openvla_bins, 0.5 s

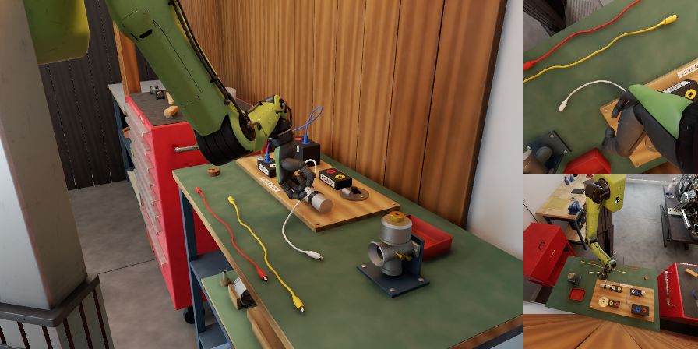R 120 42 985, 72 61 -32, -30 69 66, 10, tips 17 29 106, 18 65 108, 6 43 74, -10 40 66. Base. Camera 518, -3 -93 -38

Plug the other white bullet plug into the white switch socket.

119 143 114 86 71 133 27 128 128 128 128 128 128 128 128 128 128 128 128 128 128 128
